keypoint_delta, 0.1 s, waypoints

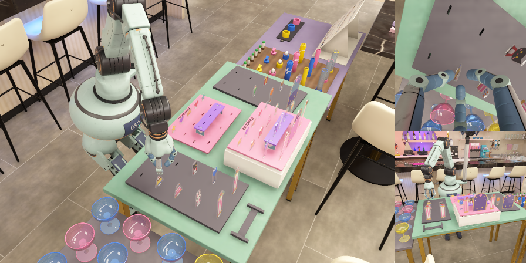R -112 928 797, 0 100 1, 86 1 -51, 24, tips 0 -20 146, 18 11 147, -17 10 147. Base. Camera 1019, 1 69 72, 100 -1 0

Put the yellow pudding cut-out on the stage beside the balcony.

R496506479504500495496500501i499500499m500500499 B500500500
